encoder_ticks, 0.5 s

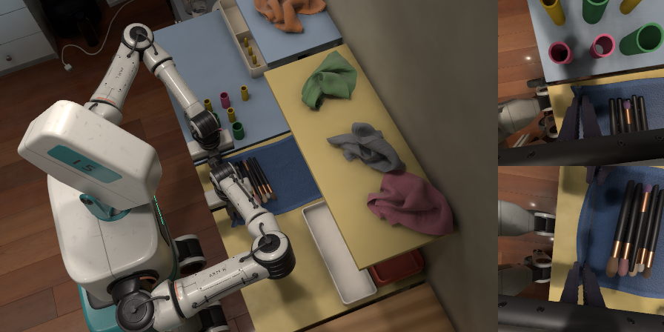R joints 94 1 -110 102 90 -69 11, 327 52 15, 0 0 -100, 100 -1 0, 8. L joints 95 57 -116 130 -102 71 -16, 329 221 15, 0 0 -100, 100 -1 0, 7. Torso joints 299. Base. Camera 267 -600 1515, 9 46 -88, 93 -35 -9
3119,2061,794,3214,3069,1260,2177,8,3131,2694,729,3525,890,2861,1863,7,299,0,0,2048

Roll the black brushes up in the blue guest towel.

3116,2060,792,3204,3069,1260,2168,5,3129,2686,729,3513,892,2863,1856,4,299,0,0,2048
